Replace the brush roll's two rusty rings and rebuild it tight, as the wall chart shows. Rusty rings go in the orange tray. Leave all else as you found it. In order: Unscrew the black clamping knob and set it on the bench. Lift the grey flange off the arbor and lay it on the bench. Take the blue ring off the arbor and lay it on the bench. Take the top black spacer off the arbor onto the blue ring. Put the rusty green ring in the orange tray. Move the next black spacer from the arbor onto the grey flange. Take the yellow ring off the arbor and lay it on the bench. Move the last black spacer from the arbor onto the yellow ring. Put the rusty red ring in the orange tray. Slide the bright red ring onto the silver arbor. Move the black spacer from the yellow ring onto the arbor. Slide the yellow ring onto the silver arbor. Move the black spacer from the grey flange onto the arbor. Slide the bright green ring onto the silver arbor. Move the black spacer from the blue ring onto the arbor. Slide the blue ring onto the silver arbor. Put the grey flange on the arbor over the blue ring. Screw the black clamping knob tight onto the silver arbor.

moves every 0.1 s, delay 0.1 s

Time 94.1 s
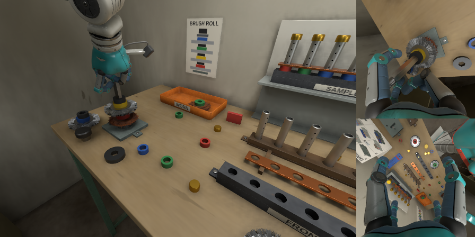C532 R594435253499600499412500547126t500427623i572500623m500572623r428500623e616415192 L458538351483589542589533467008t500477585i544500623m500456623r481500591e407447318 E528531

R497498499500499500500 L495523497500499499500
R499499502 L497515499
R500499503 L499511500
R500499500 L499505499
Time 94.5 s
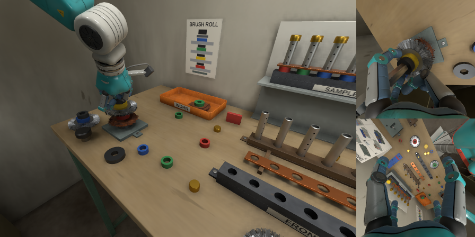C532 R593435253499600499411500547126t500427623i572500623m500572623r428500623e616415193 L457548351483589542589532468008t500477585i544500623m500456623r481500591e411453321 E528531

hold
hold
hold
hold
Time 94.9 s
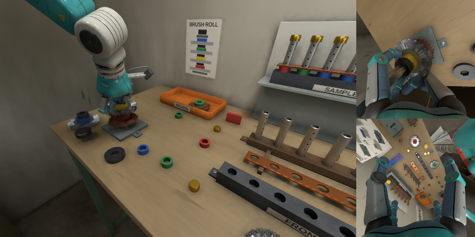C532 R593435253499600499411500547126t500427623i572500623m500572623r428500623e616415194 L457549351483589542589532468008t500477585i544500623m500456623r481500591e412454322 E528531

hold
hold
L501497500
L502497501
